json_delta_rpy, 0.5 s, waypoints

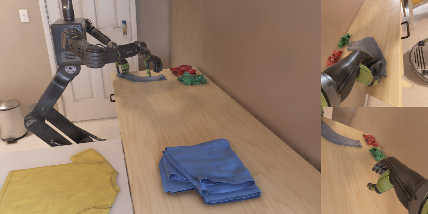R 477 -213 937, 12 13 -98, 68 71 17, 43, tips 15 18 124, 21 76 125, 4 76 125, -12 76 122, -28 78 109. L 313 279 796, 2 -4 -100, -56 83 -4, 42, tips 15 -18 124, 21 -75 125, 4 -75 125, -13 -76 122, -28 -78 109. Base. Camera 227 -1776 1423, 17 90 -41, 98 -19 -2

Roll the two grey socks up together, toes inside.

{"right": {"position": {"x": -0.2, "y": -0.1, "z": 0.1}, "thumb": {"thumb_x": 0.1, "thumb_y": -0.1, "thumb_z": -0.3}, "index": {"index_x": -0.1, "index_y": 0.7, "index_z": -0.2}, "middle": {"middle_x": 0.0, "middle_y": 0.8, "middle_z": 0.0}, "ring": {"ring_x": -0.1, "ring_y": -0.3, "ring_z": -0.2}, "little": {"little_x": 0.1, "little_y": 0.1, "little_z": 0.0}}, "left": {"position": {"x": 0.5, "y": -1.1, "z": -3.0}, "rotation": {"roll": 0.1, "pitch": 0.1, "yaw": 0.0}, "grip": 0.34, "thumb": {"thumb_x": 0.0, "thumb_y": -5.0, "thumb_z": 0.0}, "index": {"index_x": 0.0, "index_y": 4.3, "index_z": -0.1}, "middle": {"middle_x": 0.0, "middle_y": 5.3, "middle_z": 0.2}, "ring": {"ring_x": 1.0, "ring_y": 5.0, "ring_z": 0.0}, "little": {"little_x": 0.0, "little_y": 5.0, "little_z": 0.0}}, "base": {"forward": -0.1, "left": 0.1, "turn_left": 0.0}}
